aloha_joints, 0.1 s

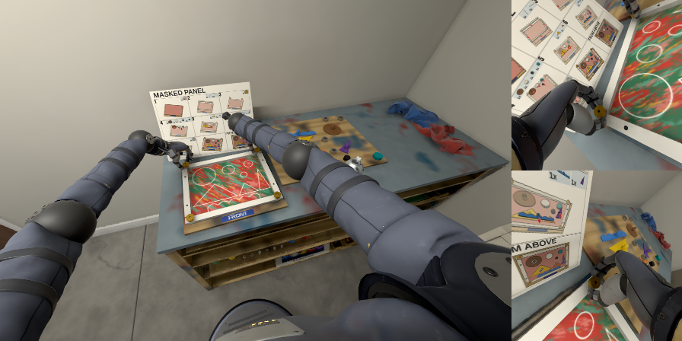R joints 71 1 -73 23 30 -77 93, 733 -212 920, 0 0 -100, 44 -90 0, 25, tips 14 26 124, 23 67 125, 5 67 125, -9 42 56, -22 42 51. L joints 67 12 -66 35 81 -49 -32, 732 108 919, 0 0 -100, -72 69 0, 25, tips 15 -27 124, 24 -67 125, 6 -66 125, -10 -43 56, -22 -42 51. Torso joints 790. Base. Head -17 49. Camera 125 -22 1499, 63 -19 -75, -29 -96 0
[1.162, 0.216, -1.146, 0.612, 1.409, -0.847, -0.564, 0.26, 0.015, -0.027, 0.124, 0.024, -0.067, 0.125, 0.006, -0.066, 0.125, -0.010, -0.043, 0.056, -0.022, -0.042, 0.051, 1.231, 0.026, -1.269, 0.395, 0.516, -1.347, 1.616, 0.26, 0.014, 0.026, 0.124, 0.023, 0.067, 0.125, 0.005, 0.067, 0.125, -0.009, 0.042, 0.056, -0.022, 0.042, 0.051, 0.790, 0.000, 0.000, 0.000, -0.296, 0.855]

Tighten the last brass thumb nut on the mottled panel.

[1.152, 0.270, -1.226, 0.769, 1.223, -0.788, -0.150, 0.34, 0.015, -0.023, 0.124, 0.024, -0.070, 0.125, 0.006, -0.070, 0.125, -0.010, -0.042, 0.060, -0.021, -0.040, 0.054, 1.185, 0.173, -1.276, 0.668, 0.512, -1.329, 1.522, 0.34, 0.014, 0.024, 0.124, 0.023, 0.070, 0.125, 0.006, 0.071, 0.125, -0.010, 0.040, 0.060, -0.021, 0.040, 0.054, 0.790, 0.000, 0.000, 0.000, -0.298, 0.855]
